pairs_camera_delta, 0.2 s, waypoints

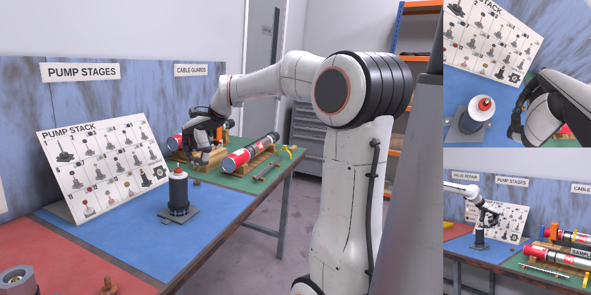R -89 53 924, -7 94 32, -61 -30 74, 5, tips 25 48 154, 25 84 156, 9 63 91, -14 60 82, -31 59 74. Camera 1281, 3 -95 -30

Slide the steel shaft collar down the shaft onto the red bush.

position x=-19 y=-20 z=-38 rotation rx=-0.6 ry=-0.1 rz=-0.1 grip=-4 thumb thumb_x=+0 thumb_y=+3 thumb_z=-1 index index_x=+1 index_y=-3 index_z=-1 middle middle_x=+0 middle_y=+0 middle_z=+0 ring ring_x=+0 ring_y=+0 ring_z=+0 little little_x=+1 little_y=+0 little_z=+0
